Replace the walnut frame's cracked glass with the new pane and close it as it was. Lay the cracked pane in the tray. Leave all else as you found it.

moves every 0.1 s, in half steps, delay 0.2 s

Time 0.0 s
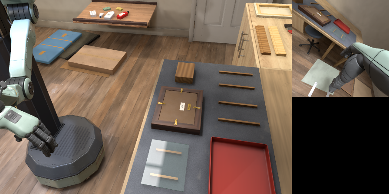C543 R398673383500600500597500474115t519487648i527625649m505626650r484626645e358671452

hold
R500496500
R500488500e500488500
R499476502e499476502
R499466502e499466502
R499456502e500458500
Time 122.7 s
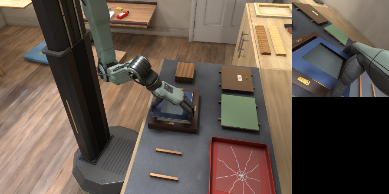C543 R521693434502600499598498480115t520471640i528635643m506630647r484632642e449681497

Rt495517505i499475506m501489501r500491503
Rt495516505i499476507
R500502500t495515505
R500508500r500490503
R500512500
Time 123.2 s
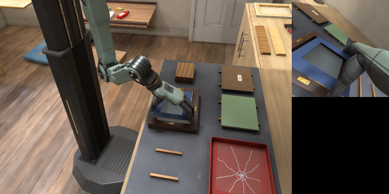C543 R521693434501600499598498480115t520471640i528635644m506630647r484632642e449681497

R500510500500498500500t495514504i499477506
R500506500
Rt495513504m501490501r500491503
R500500500t495516505i499475507m501489502r501490503
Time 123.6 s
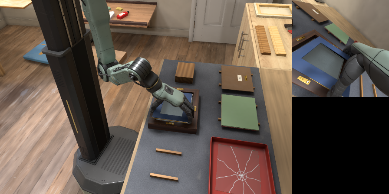C543 R521695434501600499598499481115t520471640i527635644m506630647r484632643e448681498

R500500500t494519506i500473507m501487502r501489503
Rt494520506i500472507
Rt499511505i500486505m500493501r500494502
Rt501500500i499500500m500501500r499500500
Rt500500499i499501500r500501500
Rt499500499i500500499m500501499r500501499
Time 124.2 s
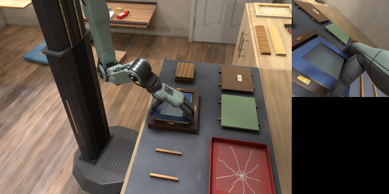C543 R521695434501600499598499481115t521469639i528635643m506630647r484632643e448681498

Ri500499500m500500499r500500499
Rt500499499i500500499m500501498r500500499
Rt495497497i500503497m500506496r500505497
Rt497495496i500507494m500512492r500512491
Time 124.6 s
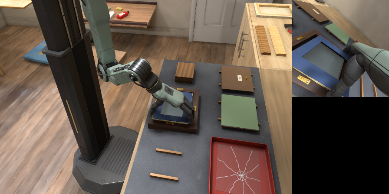C543 R521695434501600499598499481115t522468638i527638641m506633645r484634641e448681498

Rt498496496i500507494r500510492
Rt501500500i500504497
Rt501503502i500501500
Ri500499501
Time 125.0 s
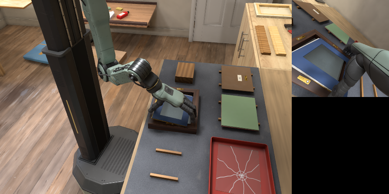C543 R521695434501600499598498481115t519463633i527645636m506644638r484645633e448681498

Rt500502501
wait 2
R502500516500500496500
R505498535500500491500
R503496547498500488500
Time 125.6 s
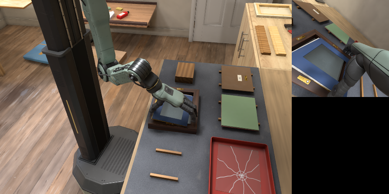C543 R521695435503600499598497481115t519467636i527644636m506645637r484646632e448681499

R504496550498502488500
R503498547498500488500
R506498537500500491500
R511500520501500494500
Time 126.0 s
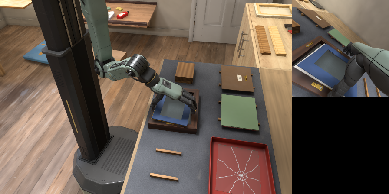C543 R522694447512599497597488481115t519467636i527644636m506645637r484646632e441682509

R515502505
R514502497
R512502497
R510502498
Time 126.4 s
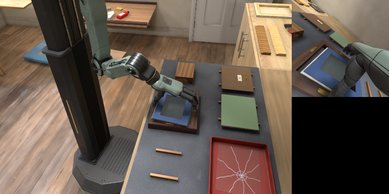C543 R525694448514599497597486481115t519466636i527644636m506645637r484646632e440682510

R510500498t501502501
hold
R503498499
R497484497
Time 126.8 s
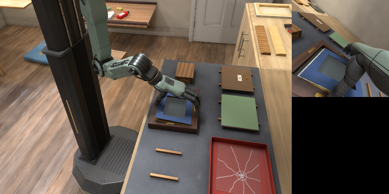C543 R527694448513599497597486481115t519467636i527644636m506645637r484646632e441682509

R498470488
R515476461
R533492429
R546500409t500499500
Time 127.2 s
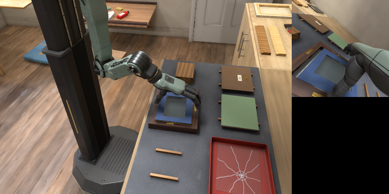C543 R529690442514599497597486481115t520468637i527644636m506645637r484646632e444682504

R550500404
R549498408
R545498413
R536500426
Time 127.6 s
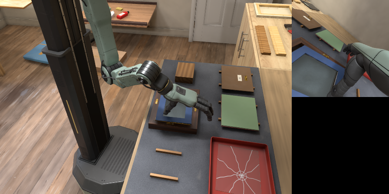C543 R538690424513599498597487481115t520467637i527644636m506645637r484646632e457679487

R528502447
R515518471
R505530493
R502522512
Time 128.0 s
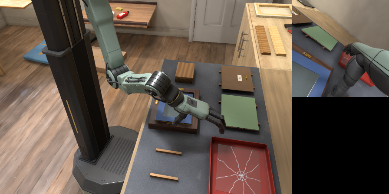C543 R544692411513599498597486481115t520467637i527644636m506645637r484646632e462675477

R502508520
R503504523
R505502524
R505502524
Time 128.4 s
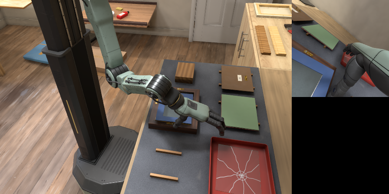C543 R545695415514599497597486481115t519467636i527644636m506645637r484646632e461677481

R504502521
R504502517t501501500
R503502514
R503502512
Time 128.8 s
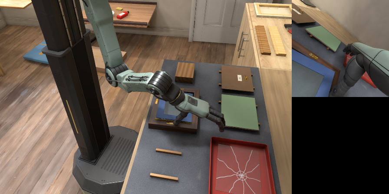C543 R546695419513599497597486481115t518467636i527644636m506645637r484646632e460678483

R504502511
Rt504500499
R500500504t505500499
R499492497t505499499
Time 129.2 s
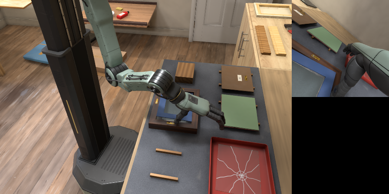C543 R546695421513599497597487481115t517468636i527644636m506645637r484646632e460678484

R500484491t507499499
R499480493
R499480497t504494497
R500486500t502492496
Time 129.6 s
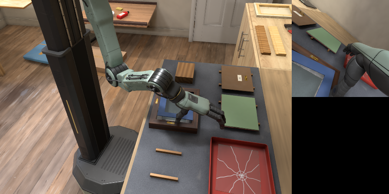C543 R546691420514599498597486481115t521473638i527644636m506645637r484646632e461677483

R500494500t501492496
Rt499499499
Rt497502501
Rt497501501
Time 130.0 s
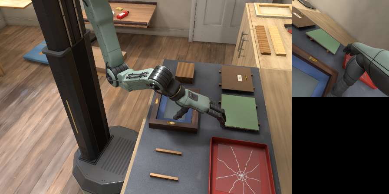C543 R546690420514599497597486481115t522465634i527644636m506645637r484646632e461677482

Rt499501501
hold
hold
R518494508499500502500i500501499m499501499
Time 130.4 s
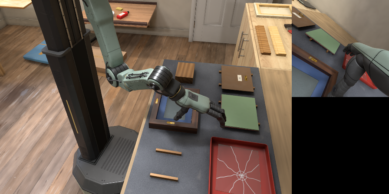C543 R546690420514599497597486481115t520467636i527644636m506645637r484646632e461677482

R538488519t500499499r500501499
R563494532500500504500m500501499
R582504542499500506500t500498499i500501499m500501499r500501499
R591510546499500508500
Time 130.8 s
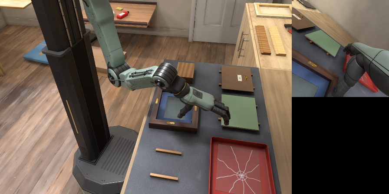C543 R554689423512599497597488480115t519466636i527645635m505645636r484646631e465676482

R593512547499500506500
R593514547500498504500
R593518547498498506500
R591522546498500506500
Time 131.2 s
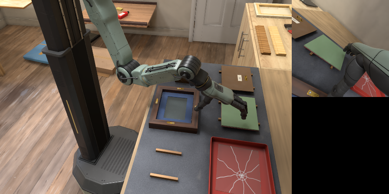C543 R574692434506600497598494481115t520465635i527646635m505646636r484647631e477672482

R586524544498500504500
R566526533499500502500
R543526521499500502500
R519516511
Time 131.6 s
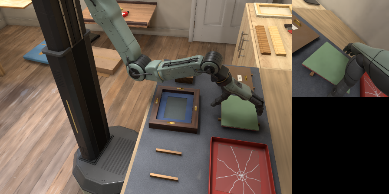C543 R592697443501600496598499481115t520465635i527646635m505646636r484647631e489668483

hold
hold
hold
hold
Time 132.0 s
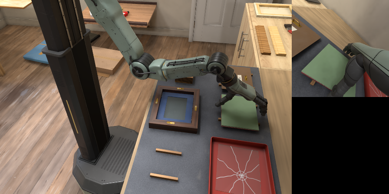C543 R594699444501600496598499481115t520465635i527646635m505646636r484647631e490667484

R500512500
R500522500
R500526500
R500522500
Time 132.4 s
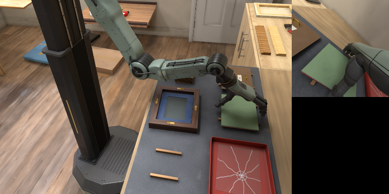C543 R594701444501600496598499481115t520465635i527646635m505646636r484647631e489668484

R500514500
hold
hold
Rt500502501i500499501m500498501r500499501
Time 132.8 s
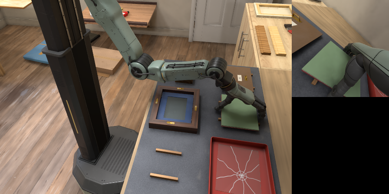C543 R595705444501600496598499481115t520465635i527646635m505646636r484647631e489668484

R500500500500502500500t500506503i500495504m500495504r500496504
Rt500509505i500492506m500492506r500492506
Rt500511506i500490508m500490508r500490508
Rt500502502i500494504m500489507r500489507
Rt500505502i500494502m500499499r500498501
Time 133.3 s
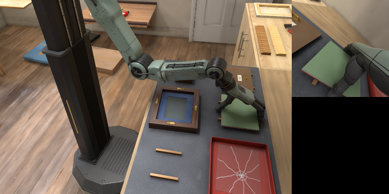C543 R595704444501600496598498480115t520471639i527641640m505639642r484639637e489668484

Rt500520507i499487503m500497497r500497501
Rt501534510i499482504m500495498r500497501
Rt501532510m500493501r500496502
Rt501535509i500478508m500488504r500495502
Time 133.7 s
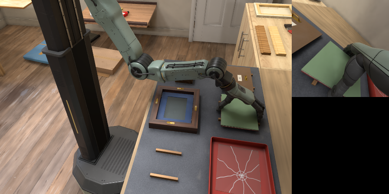C543 R594704444501600496598498480115t520474640i527637640m505637641r484637639e488668484

Rm500487504
Rt500534508
Ri500477507
hold
